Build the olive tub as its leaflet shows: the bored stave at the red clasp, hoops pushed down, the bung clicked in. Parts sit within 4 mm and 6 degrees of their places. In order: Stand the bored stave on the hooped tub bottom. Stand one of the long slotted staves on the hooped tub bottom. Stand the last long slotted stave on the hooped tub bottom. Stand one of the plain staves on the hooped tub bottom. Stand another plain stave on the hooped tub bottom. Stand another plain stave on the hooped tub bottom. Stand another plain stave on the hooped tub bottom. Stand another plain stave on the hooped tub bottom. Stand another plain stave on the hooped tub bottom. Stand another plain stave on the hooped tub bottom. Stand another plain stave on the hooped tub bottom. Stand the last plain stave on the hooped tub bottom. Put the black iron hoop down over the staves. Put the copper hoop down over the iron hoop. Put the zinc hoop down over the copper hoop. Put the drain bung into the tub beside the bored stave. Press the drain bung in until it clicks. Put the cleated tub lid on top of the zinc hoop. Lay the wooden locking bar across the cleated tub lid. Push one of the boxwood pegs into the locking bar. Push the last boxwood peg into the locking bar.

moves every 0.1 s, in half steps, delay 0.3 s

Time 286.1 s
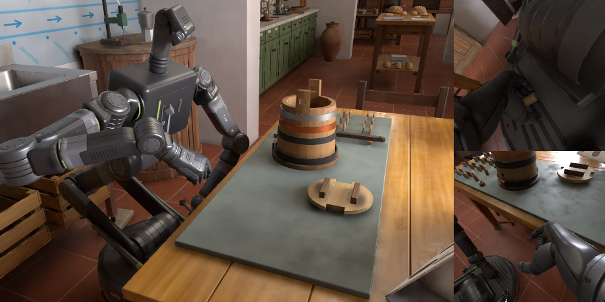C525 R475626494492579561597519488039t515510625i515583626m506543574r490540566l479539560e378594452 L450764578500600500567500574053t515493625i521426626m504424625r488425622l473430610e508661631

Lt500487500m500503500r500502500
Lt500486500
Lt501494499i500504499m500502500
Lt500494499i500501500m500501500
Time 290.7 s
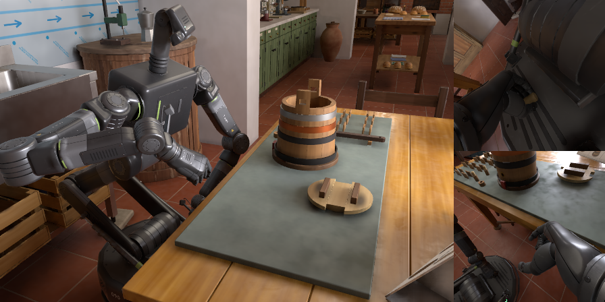C525 R475626494492579561597519488039t515510625i515583626m506543574r490540566l479539560e378594452 L450764578500600500567500574017t515469624i521437625m504437625r488437622l472435610e508661631

hold
Lt500492497i500502498m500501498r500497500l500497500
Lt500498498i500496499m500495499r500492500l500492500
Lt500499498i500495499m500493499
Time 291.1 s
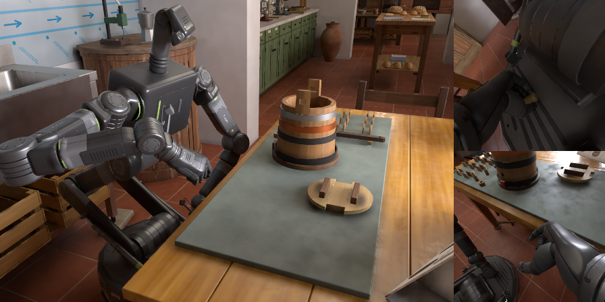C525 R475626494492579561597519488039t515510625i515583626m506543574r490540566l479539560e378594452 L450764578500600500567500574017t515470624i521438626m505438625r488437622l472435610e508661631

Lt500501498i500495499m499494499
Lt500503499i500496499m499496500
Lt500506501i500497500m500498501
Lt500507502i500498501
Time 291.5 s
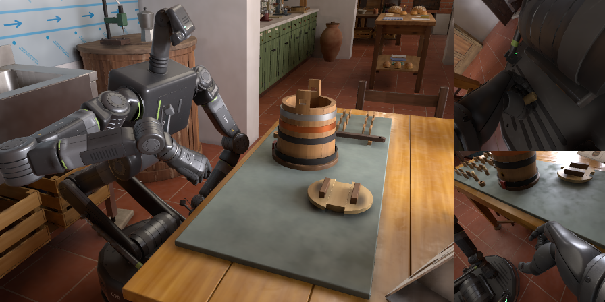C525 R475626494492579561597519488039t515510625i515583626m506543574r490540566l479539560e378594452 L450764578500600500567500574021t515469623i521433625m505432624r488430622l472428610e508661631

Lm500500501
Li500500501
hold
hold
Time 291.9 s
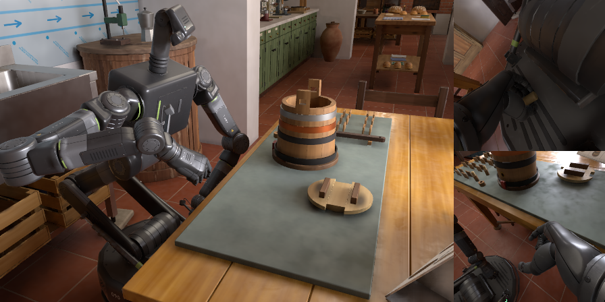C525 R475626494492579561597519488039t515510625i515583626m506543574r490540566l479539560e378594452 L450764578500600500567500574031t515475623i521430625m504429625r488429622l472427610e508661631

L500496500
L500492500
hold
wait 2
Lt500498500i500504500m500503500r500503500l500503500
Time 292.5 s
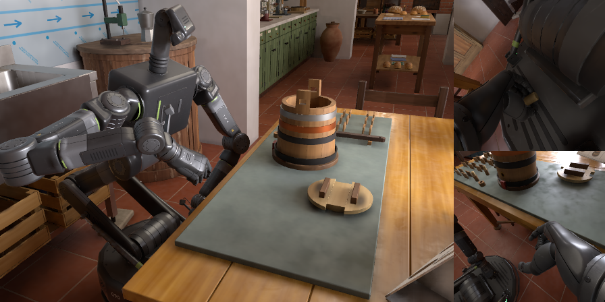C525 R475626494492579561597519488039t515510625i515583626m506543574r490540566l479539560e378594452 L450764578500600500567500574032t515476624i521430625m504429625r488429622l472427610e508661631

Lt500496500i500505500m500505500r500505500l500504500
Li500505500m500505500r500505500
Lt500497500i500505500m500505500r500505500l500505500
Lt500497500m500504500r500504500l500505500
Lt500497500
